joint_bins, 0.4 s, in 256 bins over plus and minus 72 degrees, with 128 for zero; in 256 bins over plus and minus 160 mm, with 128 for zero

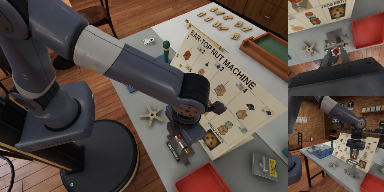R joints 29 40 76 0 64 -45, 498 -238 152, -1 0 -100, 28 -96 0, 28. Torso joints 475. Base. Camera 400 -405 646, 3 57 -82, 97 -20 -11

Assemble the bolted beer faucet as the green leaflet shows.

128 125 125 128 134 128 66 128 128 128 128
